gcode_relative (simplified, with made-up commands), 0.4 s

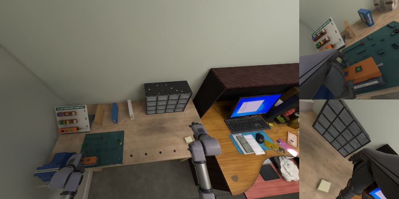R 445 -337 1107, 8 -22 -97, 100 -2 9, 96, tips 15 -12 123, 26 105 124, 5 106 125, -16 106 122, -40 102 103. L 373 460 953, -1 1 -100, -97 -26 1, 21, tips 14 -22 108, 23 -70 109, 5 -45 63, -12 -43 56, -28 -40 51. Base. Camera 235 -7 1804, 61 -6 -79, -9 -100 0

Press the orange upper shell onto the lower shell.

T2 G91 G1 X2.1 Y0.4 Z7.5 A0.0 B0.0 C0.0 S25.4
T2 M100 (thumb) -1.1 8.9 1.4
T2 M100 (index) 0.6 -9.0 1.7
